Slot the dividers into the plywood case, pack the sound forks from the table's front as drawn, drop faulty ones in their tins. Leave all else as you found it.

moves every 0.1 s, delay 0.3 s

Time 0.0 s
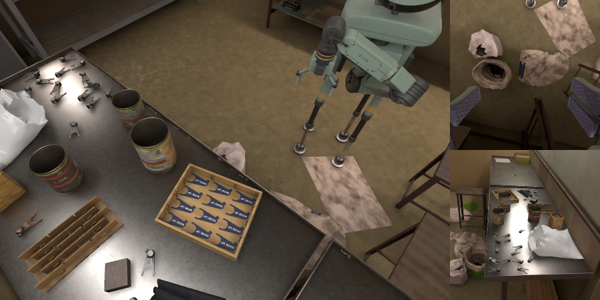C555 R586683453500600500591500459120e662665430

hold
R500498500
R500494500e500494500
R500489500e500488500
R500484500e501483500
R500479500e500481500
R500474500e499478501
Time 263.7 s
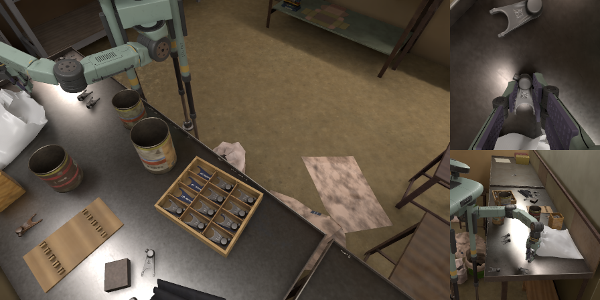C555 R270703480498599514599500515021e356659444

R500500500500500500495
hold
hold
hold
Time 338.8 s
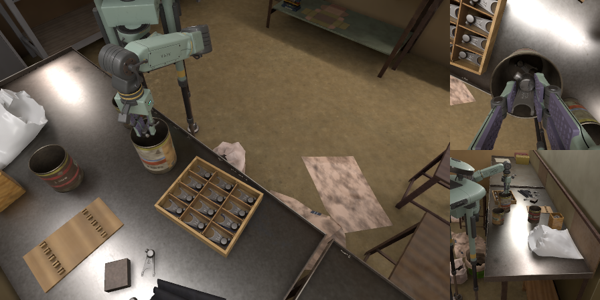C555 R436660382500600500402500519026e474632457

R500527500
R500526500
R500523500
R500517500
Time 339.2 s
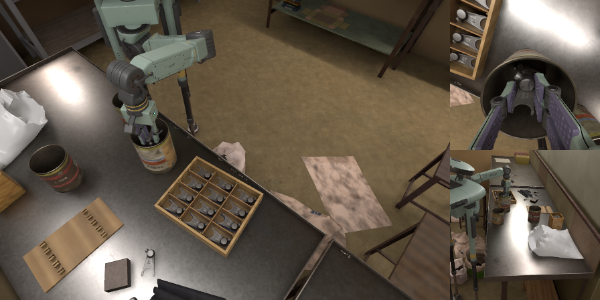C555 R436673382500600500402500519026e477639457

R500510500
R500504500
hold
hold
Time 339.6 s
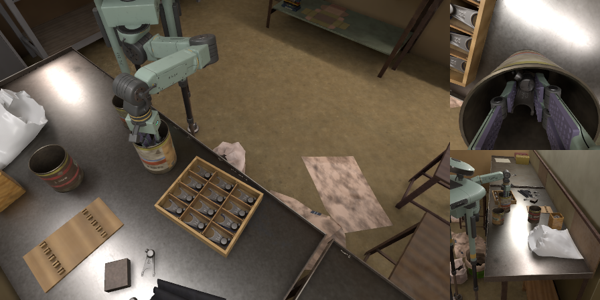C555 R436680381500600500402500519026e479642458

R500499500500500500510
R500500500500500500508
hold
R500500500
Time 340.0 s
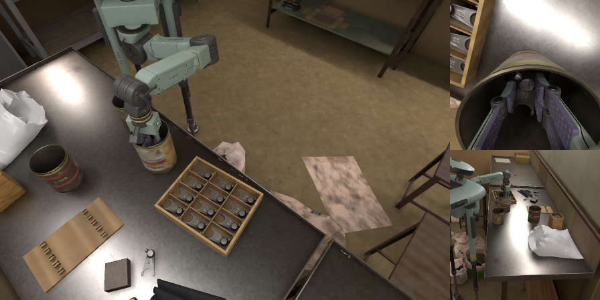C555 R436681381500600500402500519026e479642458

hold
hold
R500492500
R500483500
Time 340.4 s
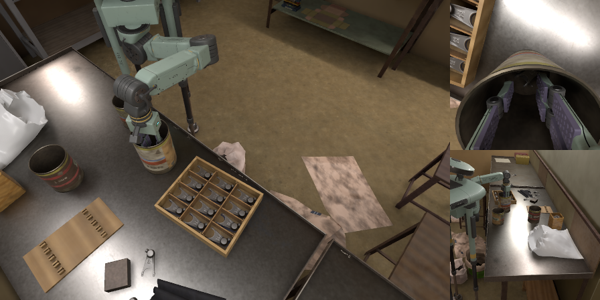C555 R436681381500600500402500519034e479642458

R500473500
R500466500
R500460500
R499457501
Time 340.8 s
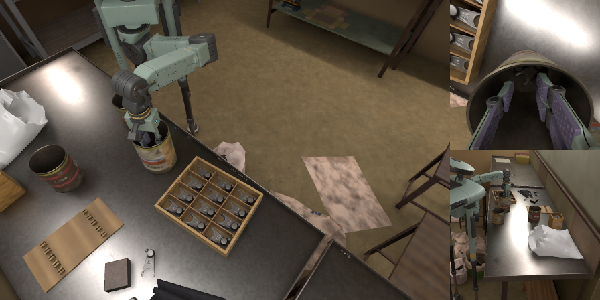C555 R436676381500600500402500519034e478641458

R498464506
R497474513
R494483526
R491489537500500500525
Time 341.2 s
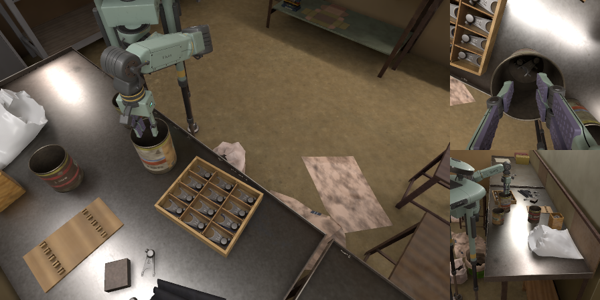C555 R436659382500600500402500519034e474632457

R491494535
R493497527
R496499518
R498500510
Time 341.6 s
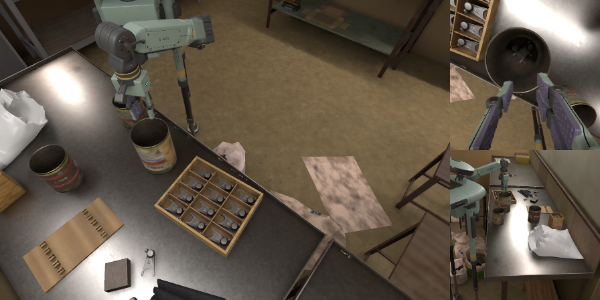C555 R433652394500600499402500519038e476628464

hold
hold
hold
hold
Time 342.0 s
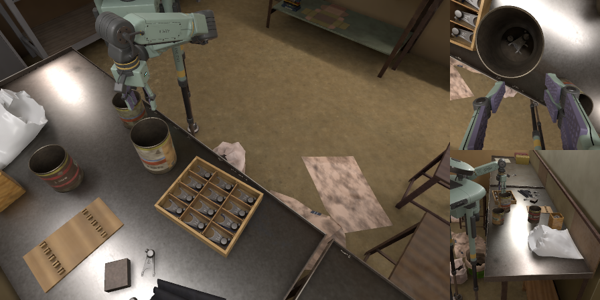C555 R432651401500600499402500519059e478627469

hold
hold
hold
hold
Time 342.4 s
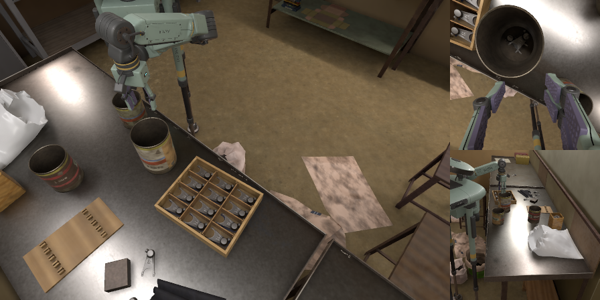C555 R432651401500600500402500519059e478627469

hold
hold
hold
hold
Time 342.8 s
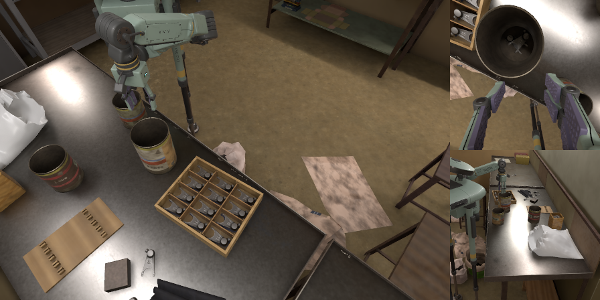C555 R432651401500600500402500519059e478627469

done
